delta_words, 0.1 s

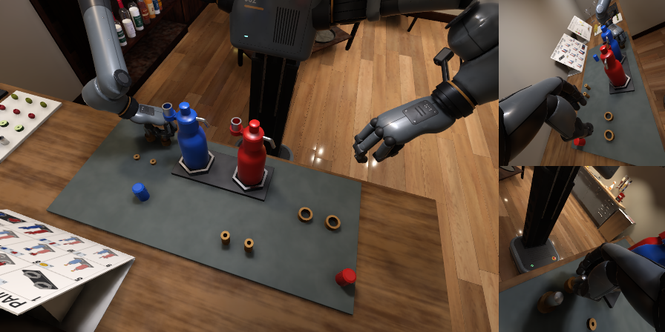R -263 639 551, 1 100 0, 98 -1 22, 17, tips 17 31 124, 25 65 124, 6 64 125, -13 40 66. L 270 396 308, 0 100 0, 97 0 25, 38, tips 17 -20 123, 26 -74 125, 6 -74 125, -13 -40 67. Base. Camera 704, 3 83 55, 100 -4 0

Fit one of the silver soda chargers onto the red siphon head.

R right 0 close 9t500505500i500496500m500495500r500500500 L right 0 close 1t500500500i500500500m500500500r500500499 B500500500
